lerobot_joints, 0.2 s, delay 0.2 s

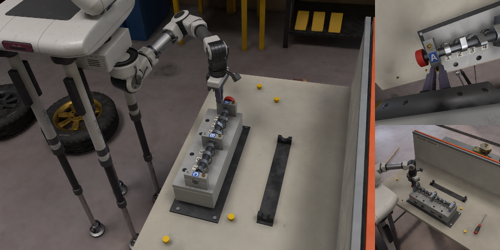R joints -72 102 73 123 70 97 130, 614 51 1015, 0 0 -100, -8 -100 0, 9. Torso joints 616. Base. Camera 1005 -1088 1997, -32 66 -68, 93 34 -11
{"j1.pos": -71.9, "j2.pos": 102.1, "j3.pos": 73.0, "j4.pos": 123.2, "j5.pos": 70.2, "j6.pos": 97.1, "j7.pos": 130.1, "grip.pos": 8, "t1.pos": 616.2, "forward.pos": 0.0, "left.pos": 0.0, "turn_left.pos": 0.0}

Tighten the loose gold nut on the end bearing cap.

{"j1.pos": -70.7, "j2.pos": 98.1, "j3.pos": 71.1, "j4.pos": 123.4, "j5.pos": 72.2, "j6.pos": 101.0, "j7.pos": 163.2, "grip.pos": 22, "t1.pos": 615.8, "forward.pos": 0.1, "left.pos": 0.0, "turn_left.pos": 0.0}
